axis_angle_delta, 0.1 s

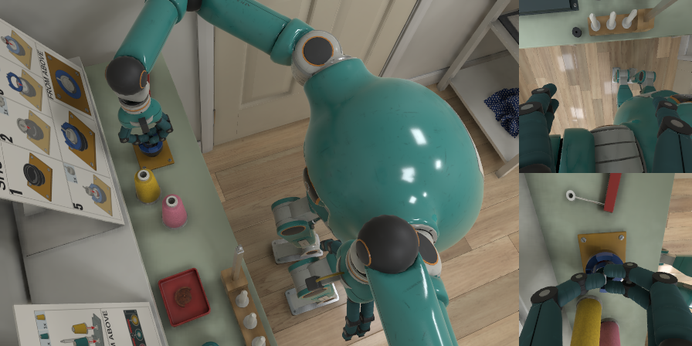R 483 -209 54, -6 0 -100, -99 -12 6, 0, tips 0 -9 129, 12 6 130, -12 6 131. L 220 247 233, 0 0 -100, 0 -100 0, 126, tips 0 75 145, 12 -74 147, -12 -74 147. Base. Camera 462 362 989, -20 -41 -89, -96 26 9

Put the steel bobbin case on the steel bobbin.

right position: -0.1 0.0 -0.5; rotation: -0.12 -0.99 0.01 0.2; gripper: 0.0; thumb: 0.0 0.5 -0.3; index: 0.0 -0.4 -0.3; middle: 0.0 -0.5 -0.2
left position: 0.0 0.0 0.0
base: 0.0 0.0 0.0
